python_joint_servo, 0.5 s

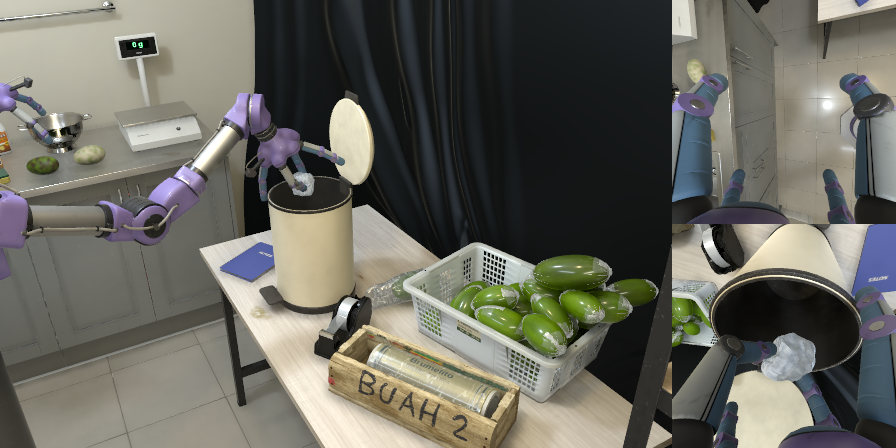R joints 61 4 60 29 -113 -7, 864 -346 1109, 46 -18 -87, 72 65 25, 46, tips 0 -28 178, 127 0 172, 0 38 178, -126 0 172. L joints 24 104 136 -118 106 -62, 431 401 1232, 37 13 -92, 31 -95 -2, 195, tips 0 110 179, 110 0 179, 0 -110 179, -110 0 179. Camera -307 -1477 1812, 67 58 -46, 64 -77 -4
right.servo_j([1.066, 0.065, 1.040, 0.514, -1.964, -0.114])
right.gripper.move(0.046)
right.move_thumb(0.000, -0.028, 0.178)
right.move_index(0.127, 0.000, 0.172)
right.move_middle(0.000, 0.038, 0.178)
right.move_ring(-0.126, 0.000, 0.172)
left.servo_j([0.424, 1.808, 2.373, -2.054, 1.849, -1.083])
left.gripper.move(0.195)
left.move_thumb(0.000, 0.110, 0.179)
left.move_index(0.110, 0.000, 0.179)
left.move_middle(0.000, -0.110, 0.179)
left.move_ring(-0.110, 0.000, 0.179)

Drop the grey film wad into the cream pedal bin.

right.servo_j([1.066, 0.064, 1.041, 0.515, -1.965, -0.114])
right.gripper.move(0.087)
right.move_thumb(0.000, -0.055, 0.179)
right.move_index(0.146, 0.000, 0.157)
right.move_middle(0.000, 0.054, 0.179)
right.move_ring(-0.145, 0.000, 0.158)
